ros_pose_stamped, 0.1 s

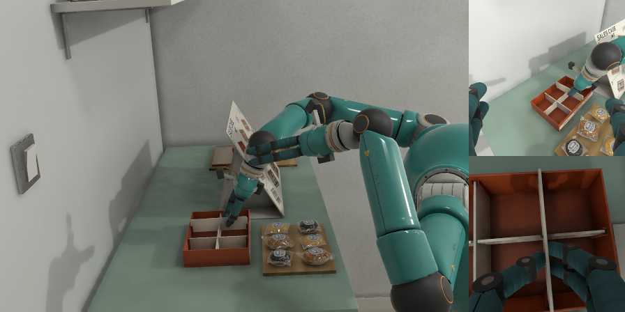R 598 87 50, 42 3 -90, 22 -97 7, 0, tips 0 -8 145, 12 7 147, -12 7 146. L 404 302 313, 83 -42 -35, -49 -86 -14, 126, tips 0 75 145, 12 -74 147, -12 -74 147. Base. Camera 142 1418 671, 29 -91 -30, -96 -29 -6
right_pose: {position: {x: 0.5978, y: 0.0868, z: 0.0501}, orientation: {x: 0.969, y: 0.117, z: 0.218, w: 0.009}}
right_gripper: {position: 0.0000}
right_thumb: {thumb_x: 0.0000, thumb_y: -0.0080, thumb_z: 0.1448}
right_index: {index_x: 0.0115, index_y: 0.0069, index_z: 0.1468}
right_middle: {middle_x: -0.0115, middle_y: 0.0069, middle_z: 0.1463}
left_pose: {position: {x: 0.4041, y: 0.3016, z: 0.3134}, orientation: {x: 0.784, y: -0.250, z: 0.561, w: 0.091}}
left_gripper: {position: 0.1261}
left_thumb: {thumb_x: 0.0000, thumb_y: 0.0752, thumb_z: 0.1454}
left_index: {index_x: 0.0115, index_y: -0.0741, index_z: 0.1465}
left_middle: {middle_x: -0.0115, middle_y: -0.0741, middle_z: 0.1465}
base: {forward: 0.0000, left: 0.0000, turn_left: 0.000}

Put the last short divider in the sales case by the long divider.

right_pose: {position: {x: 0.5978, y: 0.0868, z: 0.0440}, orientation: {x: 0.969, y: 0.117, z: 0.218, w: 0.009}}
right_thumb: {thumb_x: 0.0000, thumb_y: 0.0043, thumb_z: 0.1389}
right_index: {index_x: 0.0115, index_y: -0.0037, index_z: 0.1421}
right_middle: {middle_x: -0.0115, middle_y: -0.0031, middle_z: 0.1420}
left_pose: {position: {x: 0.4042, y: 0.3016, z: 0.3133}, orientation: {x: 0.784, y: -0.250, z: 0.561, w: 0.091}}
